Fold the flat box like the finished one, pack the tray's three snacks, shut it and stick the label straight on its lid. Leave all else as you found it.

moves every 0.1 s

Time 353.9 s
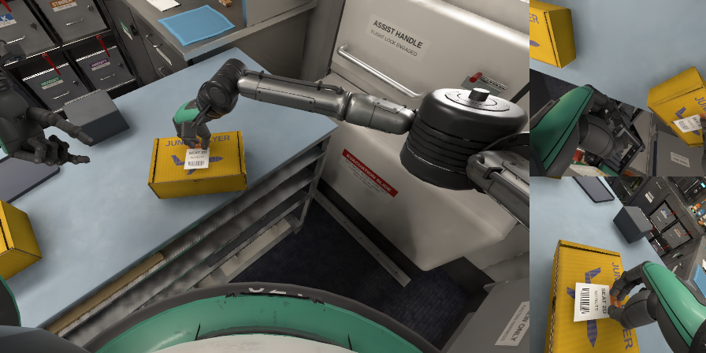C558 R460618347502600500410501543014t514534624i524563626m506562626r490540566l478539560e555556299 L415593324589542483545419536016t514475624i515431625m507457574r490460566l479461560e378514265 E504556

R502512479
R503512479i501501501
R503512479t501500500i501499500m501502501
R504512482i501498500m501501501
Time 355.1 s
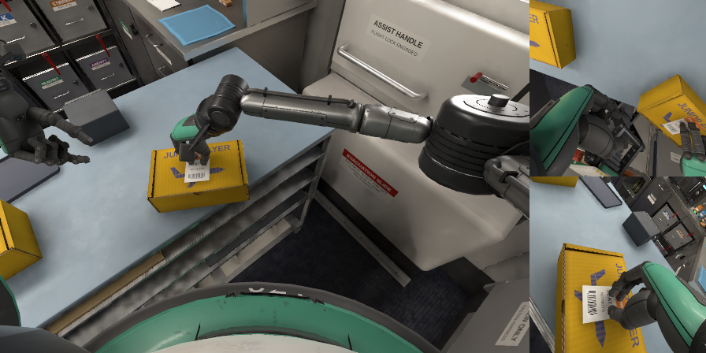C558 R461618336502600500410502543012t514534624i524560625m507561625r490540566l478539560e561558298 L415593324589542483545419536016t514475624i515431625m507457574r490460566l479461560e378514264 E504556

Rt502499501i499498500m500499501
Ri499499500m500499501
R501500500500500500500t503498501
R502499499499500499500
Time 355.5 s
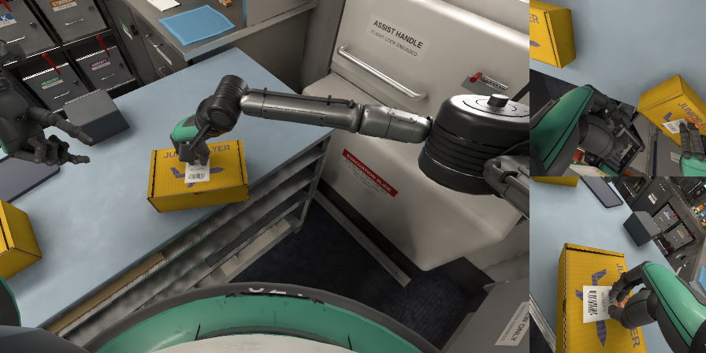C558 R461618335502600499409502542010t514535624i524559625m506560625r490540566l478539560e561558298 L415593324589542483545419536016t514475624i515431625m507457574r490460566l479461560e378514265 E504556

R502497496i500501500
R501495492499500499500t499500500
R501494488
R502496482m500500499
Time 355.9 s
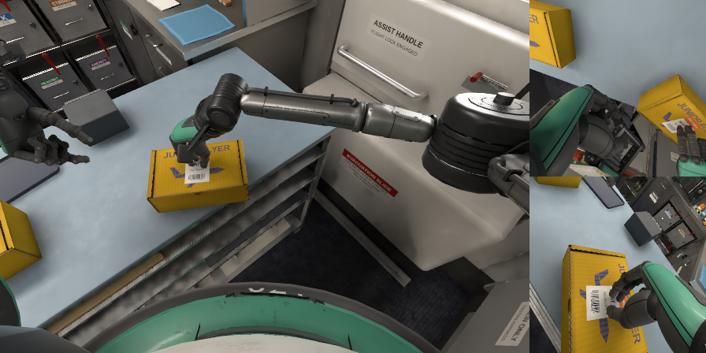C558 R462616332503600499409503542012t516533625i524560625m506560626r490540566l478539560e563557298 L415593324589542483545419537016t514475624i515431625m507457574r490460566l479461560e378514264 E504556

R502501480
R502506485
R501509492
R501509497
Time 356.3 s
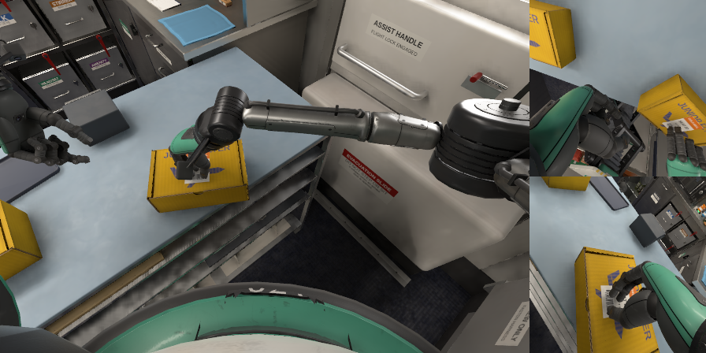C558 R462618326503600499409503542012t515533625i524560625m506560625r490540566l478539560e565559297 L415593324589542483545419537016t514475624i515431625m507457574r490460566l479461560e378514264 E504556

R500507500
hold
R501505500i500502501
Rm500502501
hold
Rt500501499i501503501
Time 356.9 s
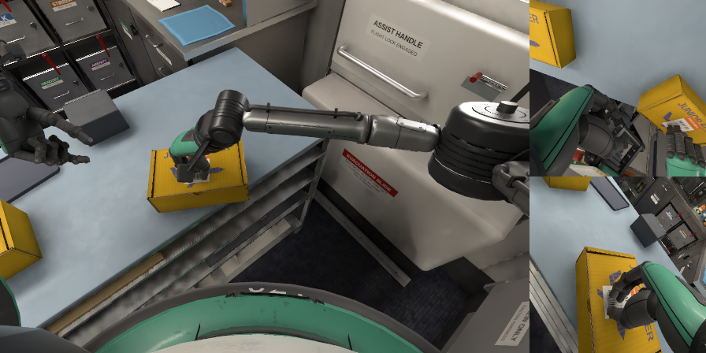C558 R462618326502600499409503542011t515533625i523559625m506559624r490540566l478539560e565559297 L415593324589542483545419536016t514475624i515431625m507457574r490460566l479461560e378514265 E504556

R501507500m500503501
R501509500m500503502
R502510500i501504502
R502511500i501505502
Rt500499501m500505503
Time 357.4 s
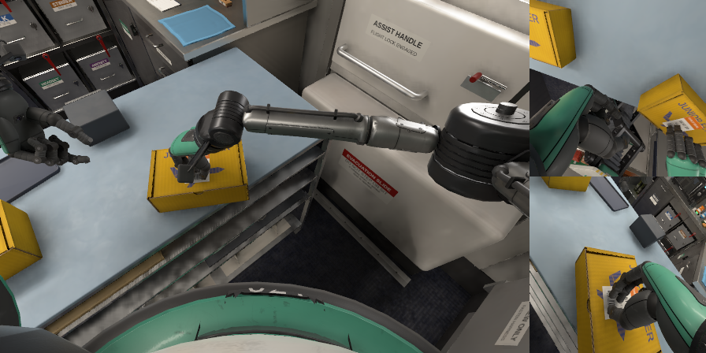C558 R462619327502600499409502542009t515534624i523558624m506558624r490540566l478539560e565560297 L415593324589542483545419536016t514475624i515431625m507457574r490460566l479461560e378514265 E504556

Ri501507503
R502512502
R501512504i502508502m501506503
R500512508i502509502m501507503
R499512512i502510502
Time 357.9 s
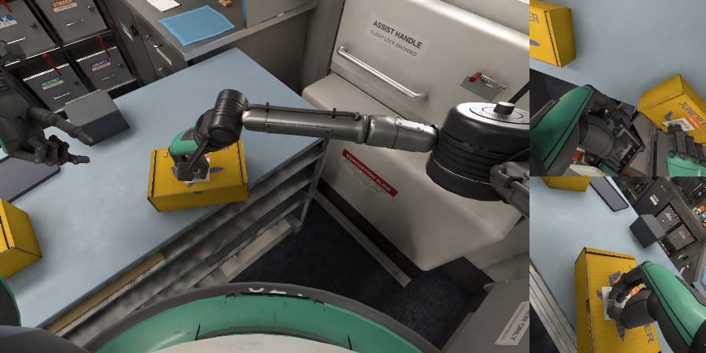C558 R461618328502600499409502542009t515533625i523556625m506558624r490540566l478539560e563560298 L415593324589542483545419536016t514475624i515431625m507457574r490460566l479461560e378514265 E504556

R498511517i502511503
R498511520t497502499m500508503
R498512522i502511503m500509504
R498512521t497502499
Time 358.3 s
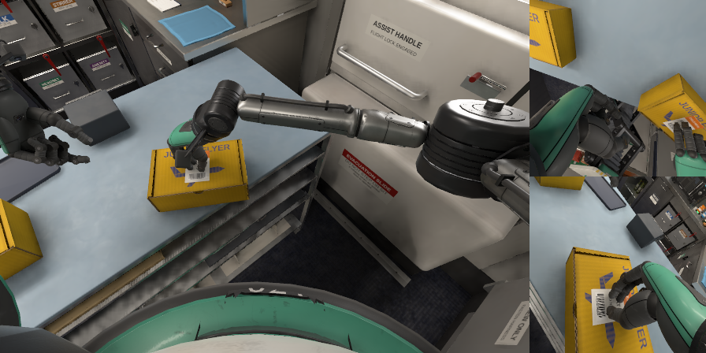C558 R459618333502600499409502542010t515533624i524557625m506558624r490540566l478539560e560559299 L415593324589542483545419536016t514475624i515431625m507457574r490460566l479461560e378514265 E504556

R498512521i501513503
R498512522t499501500m501510504
R498512521t501500500i501514503
R499512519i501514503
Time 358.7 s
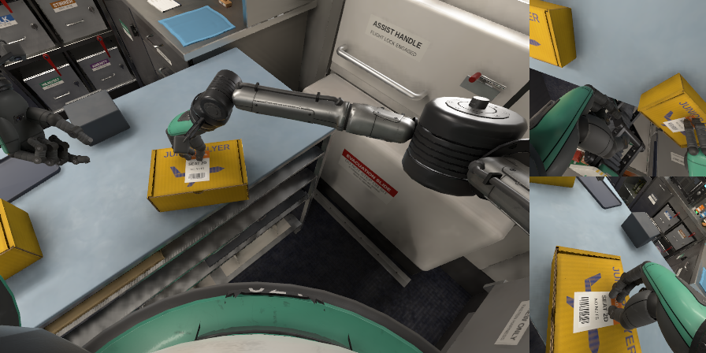C558 R458618339501600499409502542010t514534624i523558625m506559624r490540566l478539560e555558299 L414592324589542483545419536016t514475624i515431625m507457574r490460566l479461560e378514265 E504556

R500512514i502515503m500511504
R501512511
Ri502515503
Rm500508504
